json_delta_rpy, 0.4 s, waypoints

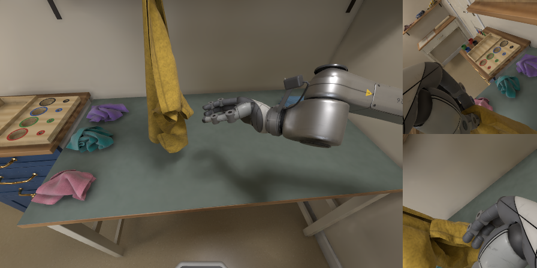R 468 -19 1075, 0 98 -21, 95 -6 -31, 39, tips 14 23 134, 25 78 135, 6 79 135, -11 79 131. L 514 90 1328, 0 0 -100, -8 -100 0, 0, tips 19 -51 131, 23 -66 136, 5 -59 135, -12 -55 131. Base. Head 0 46. Camera 135 -2 1347, 69 0 -72, 0 -100 0

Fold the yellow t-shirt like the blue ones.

{"right": {"position": {"x": -13.1, "y": 8.7, "z": 2.8}, "rotation": {"roll": 5.7, "pitch": 14.8, "yaw": -2.6}, "thumb": {"thumb_x": 0.1, "thumb_y": -0.3, "thumb_z": 0.1}, "index": {"index_x": 0.0, "index_y": 0.2, "index_z": 0.0}, "middle": {"middle_x": 0.0, "middle_y": 0.2, "middle_z": 0.1}, "ring": {"ring_x": 0.0, "ring_y": -0.1, "ring_z": 0.0}}, "left": {"position": {"x": 0.0, "y": 0.1, "z": 0.2}, "thumb": {"thumb_x": 3.0, "thumb_y": -27.0, "thumb_z": -16.0}, "index": {"index_x": -1.7, "index_y": 26.6, "index_z": -11.8}, "middle": {"middle_x": 0.2, "middle_y": 10.1, "middle_z": -5.1}, "ring": {"ring_x": 0.0, "ring_y": 0.1, "ring_z": 0.0}}, "base": {"forward": -0.1, "left": 0.1, "turn_left": 0.0}}
